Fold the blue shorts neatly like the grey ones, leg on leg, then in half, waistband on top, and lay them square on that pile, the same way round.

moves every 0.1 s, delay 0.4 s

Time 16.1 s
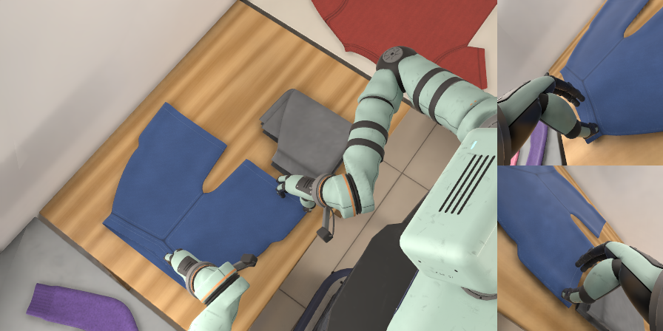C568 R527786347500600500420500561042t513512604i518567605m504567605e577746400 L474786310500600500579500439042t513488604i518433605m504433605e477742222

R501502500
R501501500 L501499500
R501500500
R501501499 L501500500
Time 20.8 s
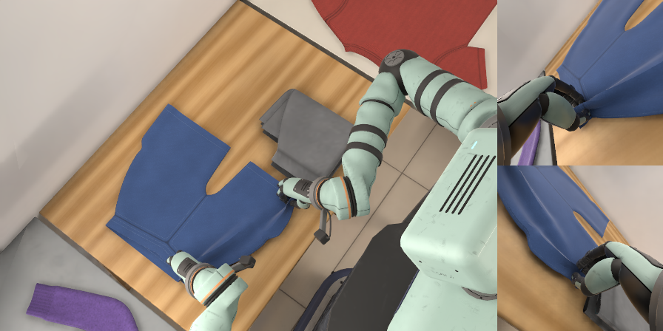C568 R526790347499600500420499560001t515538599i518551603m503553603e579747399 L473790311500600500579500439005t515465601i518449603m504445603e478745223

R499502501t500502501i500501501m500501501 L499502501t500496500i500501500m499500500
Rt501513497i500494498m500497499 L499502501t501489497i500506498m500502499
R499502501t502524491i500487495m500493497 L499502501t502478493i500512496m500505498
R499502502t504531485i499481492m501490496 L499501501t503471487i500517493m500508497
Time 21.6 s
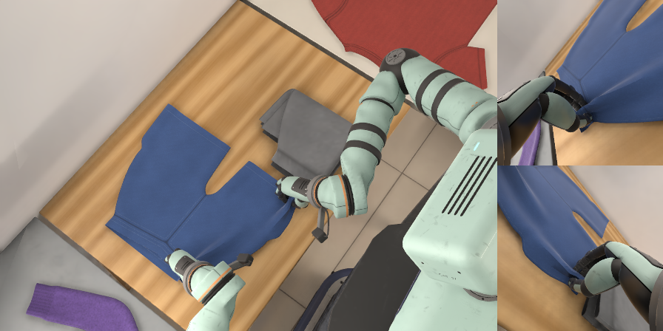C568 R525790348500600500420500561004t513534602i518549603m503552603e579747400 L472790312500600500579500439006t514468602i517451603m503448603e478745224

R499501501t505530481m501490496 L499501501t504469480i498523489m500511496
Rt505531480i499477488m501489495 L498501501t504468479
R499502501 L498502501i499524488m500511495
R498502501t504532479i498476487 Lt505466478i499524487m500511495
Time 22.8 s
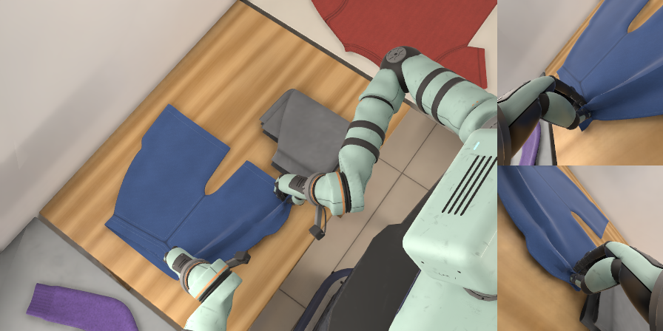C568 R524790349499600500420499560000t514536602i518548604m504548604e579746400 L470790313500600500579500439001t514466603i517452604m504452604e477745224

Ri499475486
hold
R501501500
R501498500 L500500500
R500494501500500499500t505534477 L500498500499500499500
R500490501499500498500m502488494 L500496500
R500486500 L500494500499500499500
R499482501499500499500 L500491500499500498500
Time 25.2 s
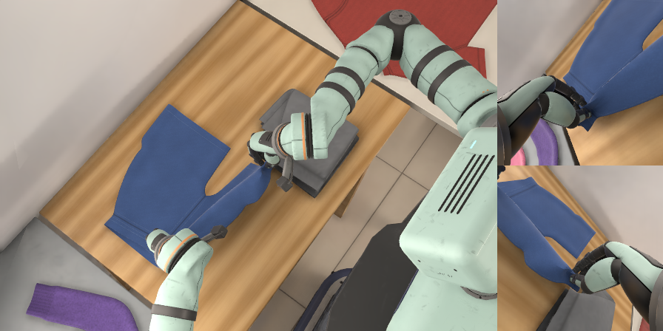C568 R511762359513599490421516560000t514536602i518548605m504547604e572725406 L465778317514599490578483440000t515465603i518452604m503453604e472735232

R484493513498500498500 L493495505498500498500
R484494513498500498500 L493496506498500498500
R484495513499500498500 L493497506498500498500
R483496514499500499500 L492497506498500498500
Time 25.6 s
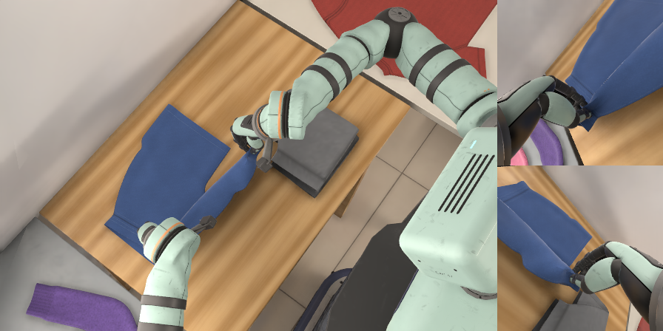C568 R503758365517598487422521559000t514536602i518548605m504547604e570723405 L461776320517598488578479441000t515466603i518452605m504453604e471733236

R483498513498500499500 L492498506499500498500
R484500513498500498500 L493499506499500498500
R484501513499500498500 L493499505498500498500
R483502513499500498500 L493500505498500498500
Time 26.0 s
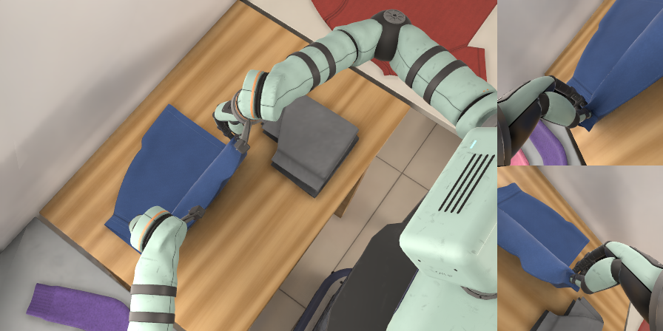C568 R496756371521597484423526558000t514536602i518548605m504547604e567722404 L458775323520597484577474442000t515466603i518452605m505453604e470732240

R484503513499500498500 L493500505498500498500t504463475
R486504512499500499500e489507490 L493500505499500498500
R487505511499501499500 L494501505499500499500
R488506509499501499500 L495502504498500499500i498526485m499512493
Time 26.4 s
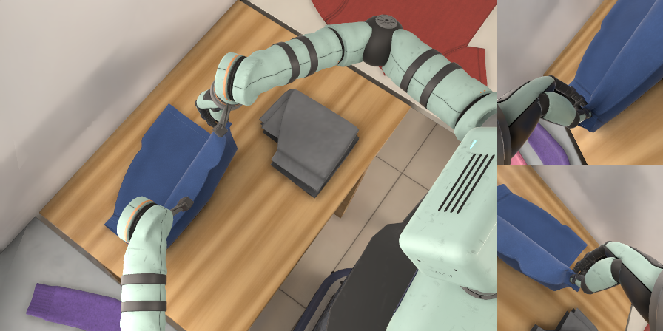C568 R488757377524595481424531557000t514536602i518548605m504546604e563723401 L454775325524595482576470442000t515466603i518453605m505453604e470731245

R489505508499500499500 L495501503499500498500
R492505507 L497501503499500499500
R494505506500500500500 L498501502499500499500
R496503504499500499500 L499500501
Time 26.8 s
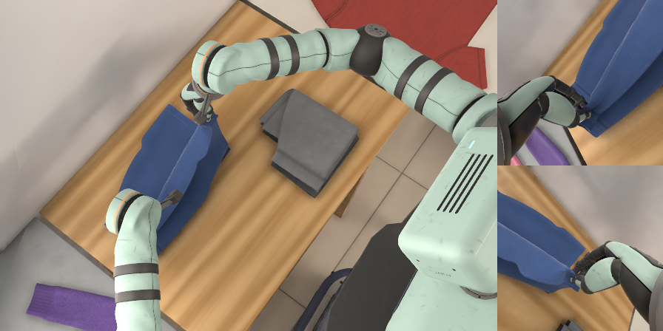C568 R481760382527594479426535557000t514536602i518548605m504546604e559724397 L451776328527594479575466443000t515466603i518452605m504453605e470731249

R497501502 L499500501
hold
R501499500
hold
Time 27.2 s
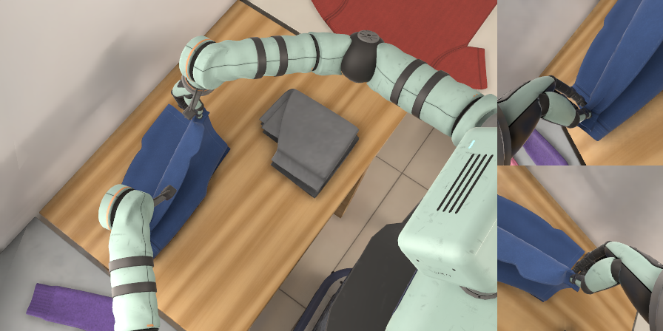C568 R477762385529593477426537556000t514536602i518548605m504546604e555725394 L449777329530593478574463444000t515466603i518452605m501455604e470731252

hold
L501498499499500500500
R500498501 L500497500499500499500
R498499503501500501500 L500497501499500499500
R496502504 L499499502498500499500
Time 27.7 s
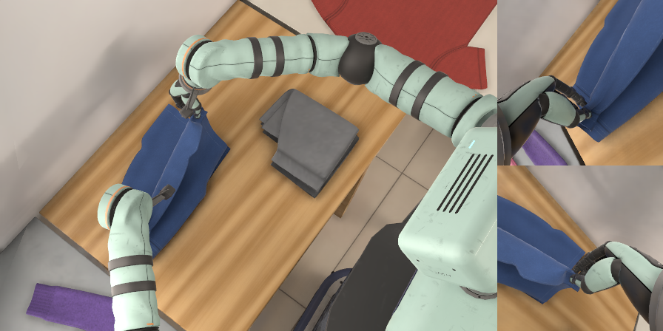C568 R476763386529593477426537556000t514536602i518548605m504546604e554725393 L449777329529593478574463444000t515466603i518452605m501455604e470731253

R494506505 L498501502498500498500
R492509506 L497502502499500498500
R492510506 L497504503499501498500
R493511506 L497504503498500498500
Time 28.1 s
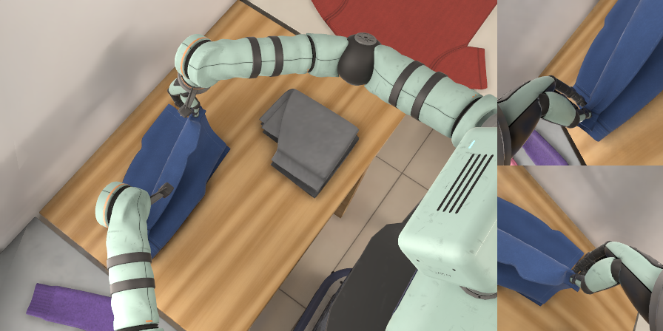C568 R475764387529593478426536557000t514536602i518548605m504546604e554725393 L448777330531592476573461444000t515466603i518452605m501455604e470731254

R493512506 L497504502498500498500
R494513505 L498504502498500498500
R495514505501500501500 L498504502498500498500
R496514504 L498505501498500498500
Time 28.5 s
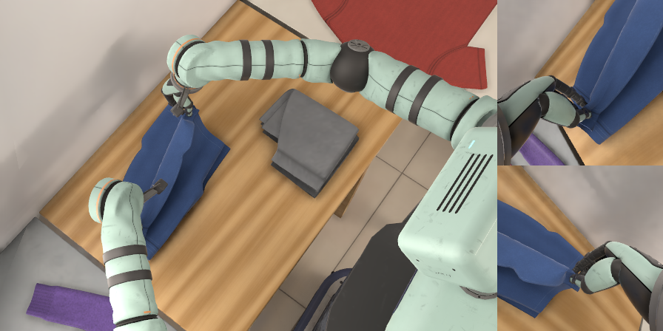C568 R471768390529593478426537556000t514536602i518548605m504546604e551725389 L447779331534590474572457445000t515466603i518452605m501455603e471731258

R497514503 L499505501498500498500
R499513502 L500504501498500498500
R500512501500500501500 L499504500499500498500
R500512501 L500504500499500498500
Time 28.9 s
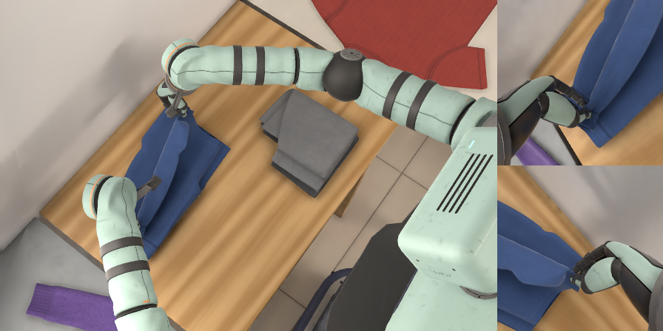C568 R467776392529593478426536556000t514536602i518548605m504546604e547727384 L445782332538588471570452447000t515466603i518452605m501455603e472731263

R501510500 L501503500
R502508499 L501502499499500499500
R502506500501500501500 L501501499499500499500
hold
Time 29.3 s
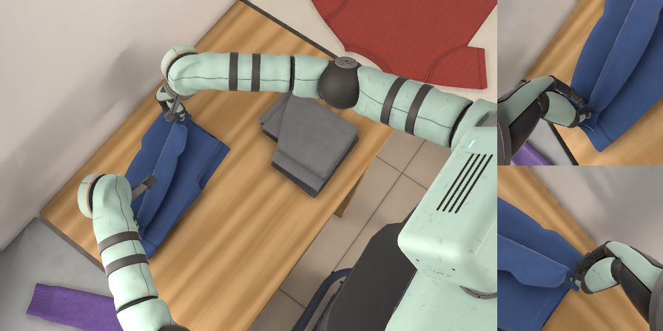C568 R466782393528593478426536556000t514536602i518548605m504546604e546728382 L444785333541586469568449448000t515466603i518452605m501455603e473731266

hold
hold
hold
hold
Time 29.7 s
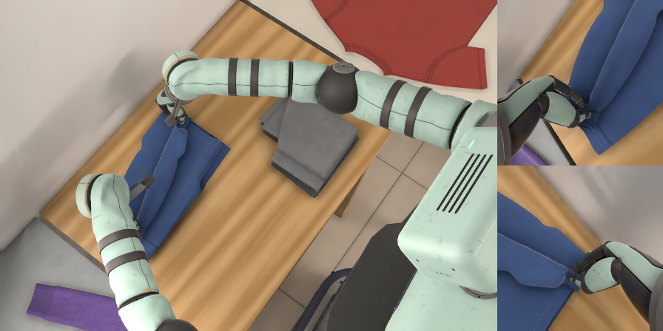C568 R466786394528594479425535557000t514536602i518548605m504546604e545729380 L444786333542585468567447449000t515466603i518452605m501455603e474731268

R503498499 L502499498
R504497498
hold
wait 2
R503498499 L501498500
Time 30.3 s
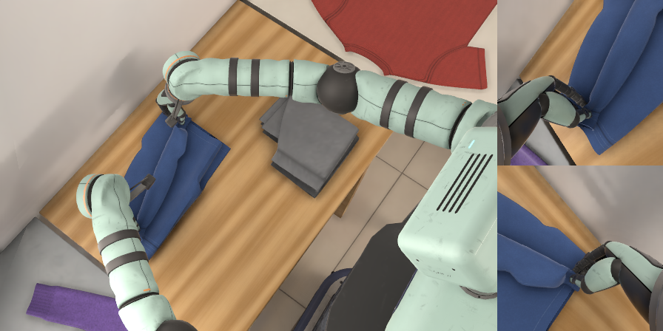C568 R466786394527594479425535557000t514536602i518548605m504546604e546730380 L444786333542585468567447448000t515466603i518452605m501455603e474732268

R505498498 L500497500
R506498497 L499497500
R506498498 L500498501
R506497498 L500498501
R505497498t505534478i498475486 Lt504463476i498526486m503510495
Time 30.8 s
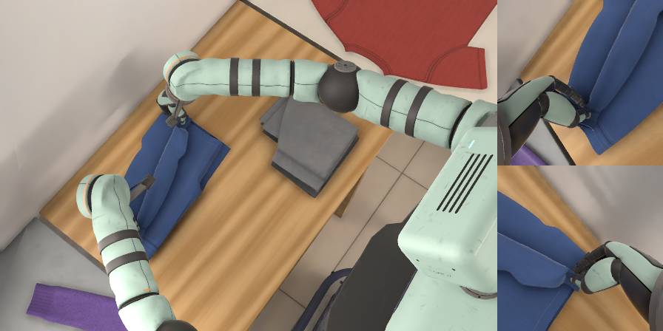C568 R466786393527594479425535557000t514536602i518548605m504546604e546730381 L444786333542585468567447449000t515466603i518452605m501455603e474732268

R504498498t503527485i499480490m500491496 L500497499t502471484i499521490m503507496
Rt500508497i499493497m500499499 L501497499t499489496i499508497m502501500
R502497499t499493501i500502500m500504501 L501497499t498505500i500498500m501495501
Rt499492502 L501497499t498505500m501496501
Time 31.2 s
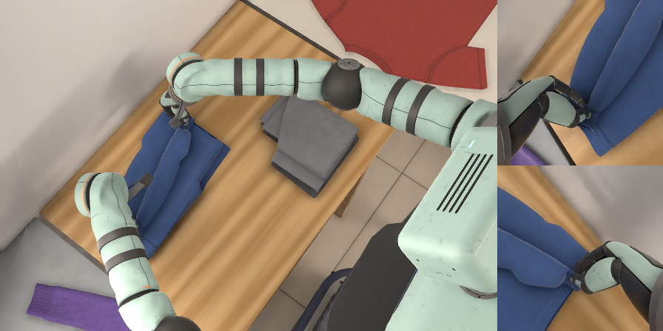C568 R468786393527594479425534557000t514536602i518548605m504546604e549731383 L443786334542585468567447449000t515466603i518452605m501455603e475731269

Rt499488502i501507501m500507501 L502496499t497510500i501494500m502492501
R502497499t499492501i500505501m500504500 L502496499t497507501i501496501m501496501
Rt500493500i500506500m500506500 Lt499508500i500493500m500493500
Rt500499500i500501500m500501500 L501497499t500503500i500497500m500497500
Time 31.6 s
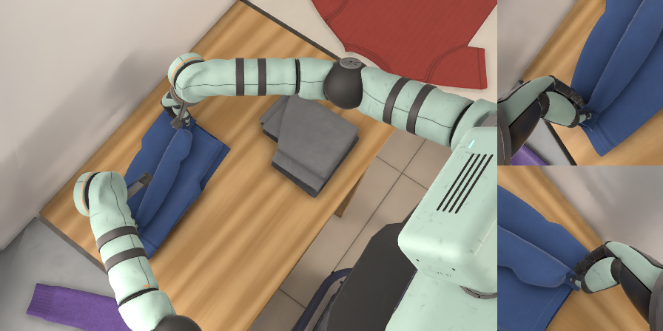C568 R469785392527594479425535557003t514533603i517548605m504549605e549732384 L443786334542585468567447448004t515468604i517451605m502452605e475731269

R502497500t500496500i500505500m500505500 L502496499t501505500i500495500m500495500
Rt500498500i500502500m500502500 Lt501502500i500498500m500498500
R502497499t500494500i500506500m500506500 L501497499t500505500i500494500m500494500
Rt500498500i500502500m500501500 L501497499t500502500i500498500m500498500
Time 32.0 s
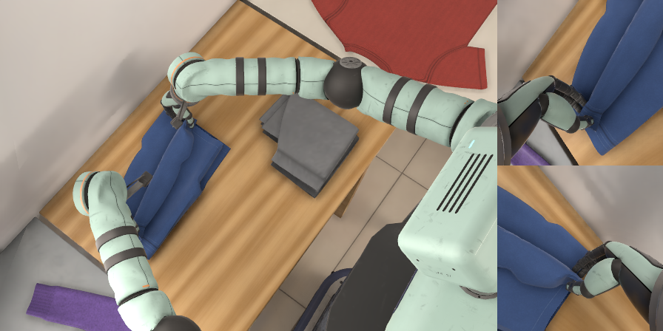C568 R469785392527594479425535557018t512524605i518554605m504554605e549732384 L443785334542585468567447449018t512476604i518446606m504446605e474730269

R502497499t500494500i500506500m500506500 L502496500t500506500i500494500m500494500
Rt500498500i500502500m500502500 Lt500502500i500498500m500498500
Rt500493500i500507500m500507500 L501497499t500507500i500494500m500493500
R502497500 L501497499m500495500
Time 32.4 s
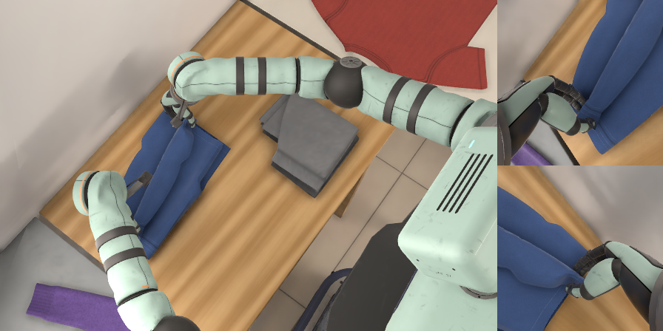C568 R469785392527594479425535557027t512519605i518559605m504560605e549731384 L443784334542585468567447449028t513481604i518440605m504440605e474730269

hold
hold
hold
hold
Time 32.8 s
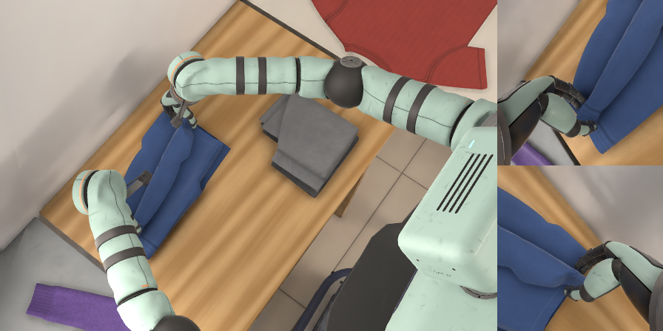C568 R469784392527594479425535557035t512516605i518563605m503563605e549731384 L443784334542585468567447448036t512485604i518436605m503436605e474730269

hold
hold
hold
hold
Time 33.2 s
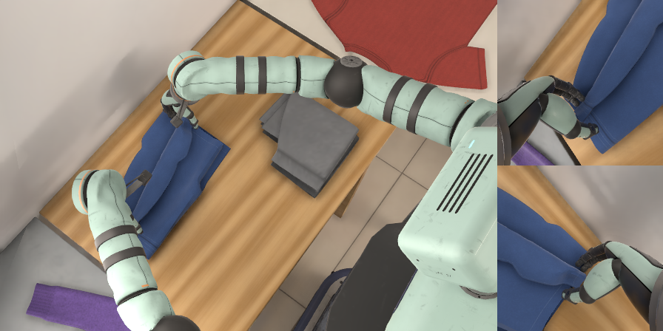C568 R469784392527594479425535557043t512512605i518567605m503567605e549731384 L443783334542585468567447449044t512489604i518433605m503432605e474730269

hold
R503498497503500504500 L502497499505500506500
R504498495506500508500 L503497499509500513500
R505498494507500510500 L504498498510500514500
R505498496507500510500 L504499499511500513500
R504499496507500510500 L503500500510500512500
R503500496506500509500 L503500500509500512500
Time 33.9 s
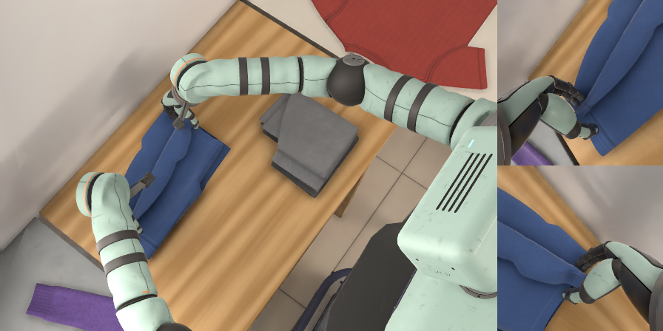C568 R469784392522596483423527558043t512512605i518567605m503567605e553734388 L443783334533591474572457445044t512489604i518433605m503432605e473732263

R501500496506500509500 L503501500509500511500
R501500497506500508500 L504501500508500510500
R501500497506500508500 L503501500507500510500
R501500497506500509500 L503502502507500509500
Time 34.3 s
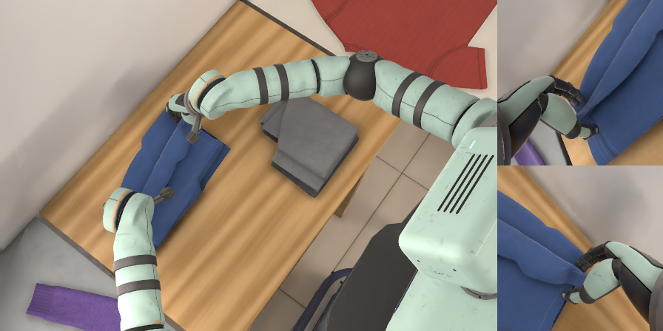C568 R470784390508599493421511560043t512511605i518567605m503567605e558737391 L443784334517598486578478441044t512489604i518433605m503432605e472735254

R499500498506500508500 L502503503507500508500
R498501500505500506500 L501502503506501507500
R496500500503500504500 L499500504504501505500
R495499501502500502500 L497499505502500503500
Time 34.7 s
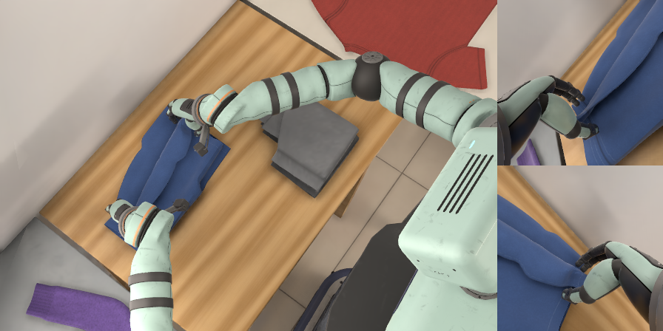C568 R469785390496600503421495560043t512511605i518567605m503567605e562740393 L444785335501600499579498439044t512489604i518433605m503432605e473739248

R494498502501500502500e494495498 L496499505502500503500
R493498503501500502500 L496498506
R493498503 L495498506501500501500
R493498503 L494498506501499501500
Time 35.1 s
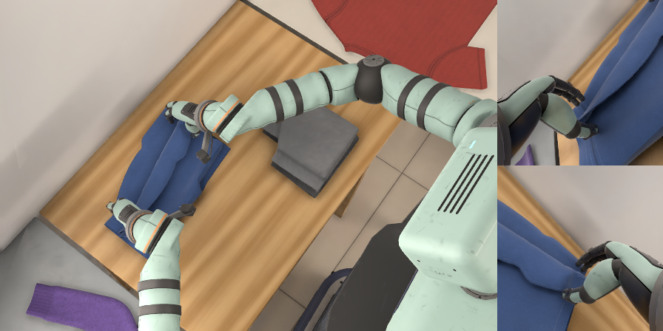C568 R467786390488599509421485560043t512511605i518567605m503567605e564743393 L443786337492599506579510439044t512489604i518433605m503432605e474742245

R492498503 L494498506
R493498502 L495498506
R494497502 L495497506
R493497503 L495497506
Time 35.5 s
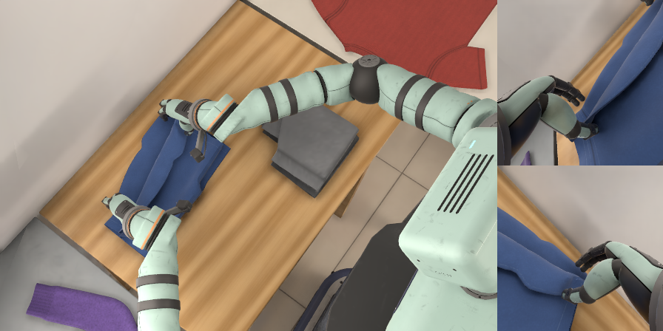C568 R464786391486598510422483560043t512511605i518567605m503567605e561741392 L440786340490599508578513439044t512489604i518433605m503432605e474743248

R493496503 L495497506
R494496502 L494497506
R494496502 L494497506
R494496502 L495496506
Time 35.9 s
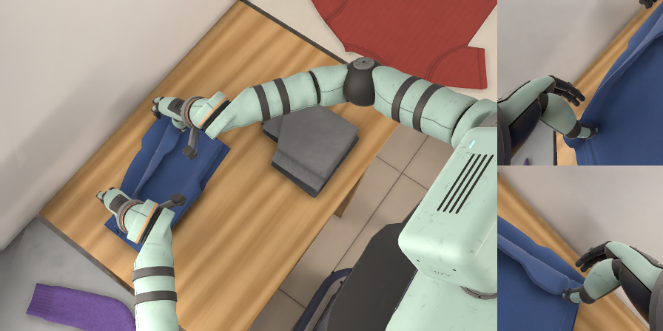C568 R460785393486599510422483560043t512511605i518567605m503567605e558740390 L437786343489599508579513440044t512489604i518433605m503432605e475742251

R494495503 L495495505
R494495502 L495494505
R495494502 L496493505
R495492502 L496493505
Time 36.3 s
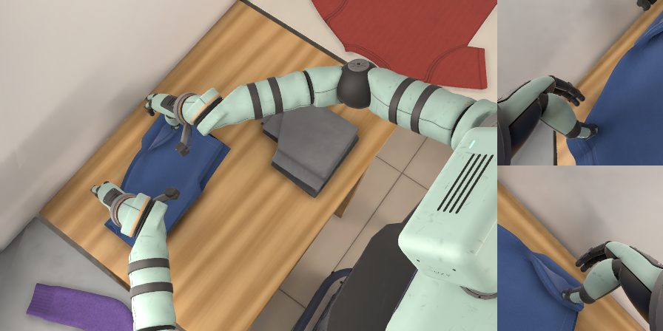C568 R456784394486599510422483560043t512511605i518567605m503567605e555738387 L434785346490599508579513440044t512489604i518433605m503432605e475741256

R495491502 L496492505
R496490501 L496490504
R497488501 L497487503
R499487500 L498487502
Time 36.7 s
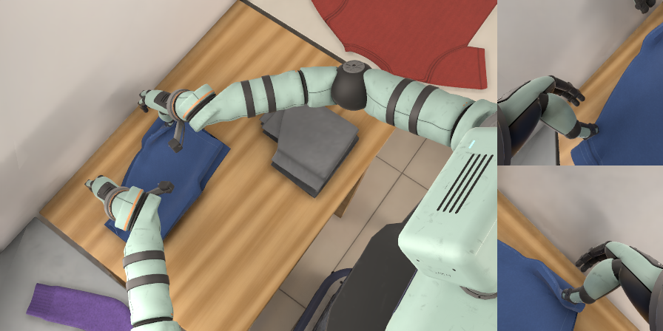C568 R453783395486598510422483560043t512511605i518567605m503567605e553736386 L432784349489599508579513440044t512489604i518433605m503432605e475739258

R500491500 L500492501
L501496500
hold
hold
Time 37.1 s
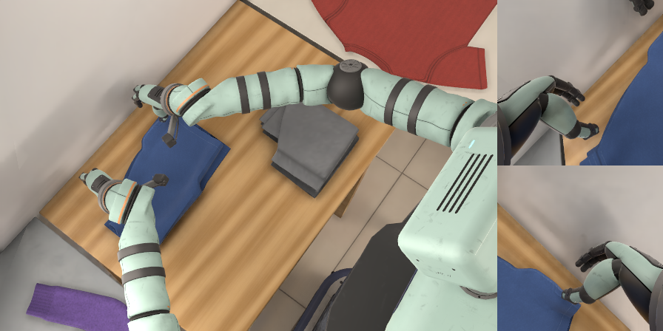C568 R451779396486598510422483560043t512511605i518567605m503567605e550734385 L430780351489599508579513440044t512489604i518433605m503432605e474737260

hold
hold
hold
R501499500
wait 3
R502497499500499500500t500499500i500501500m500501500 L501498500500501500500i500499500
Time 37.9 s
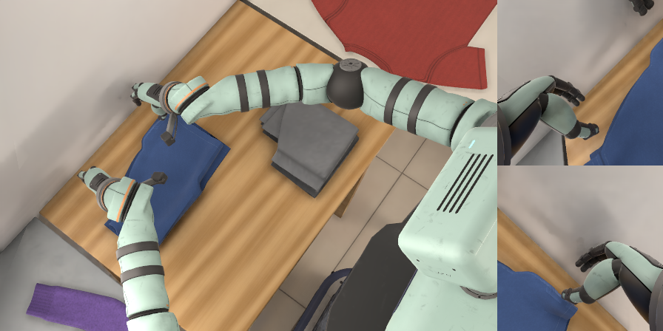C568 R451778396486598510422483560043t512511605i518567605m503567605e550733385 L430779351489599508579514440044t512489604i518433605m503432605e474736261

R502497499500498500500t500498500m500502500 L501497500500502500500t500501500i500498500m500499500
R503496499500497500500 L502496499500503501500
R503495498500495500500i500502500 L502496499499505501500t500502500m500498500
R503495498501494499500 L502496499499507500500m500499500
R504495498501493499500t500499500m500501500 L502495499500508500500i500499500m500499500e497493498
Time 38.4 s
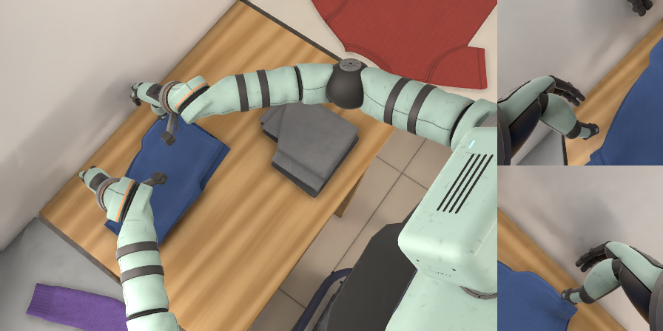C568 R451778396486598510421483559044t512511605i518568605m503568605e550733385 L429778351490599508578513439044t512489604i518433605m503432605e474736261

R505493497500491499500 L502494498499509500500m500499500e496492498
R506493497500489499500t500498500i500501500m500502500 L502493498499510499500t500501500i500498500
R506493497500488498500m500501500 L503494498499511499500m500499500
R506493496500488498500i500502500m500501500 L503493498499512500500t500502500m500498500
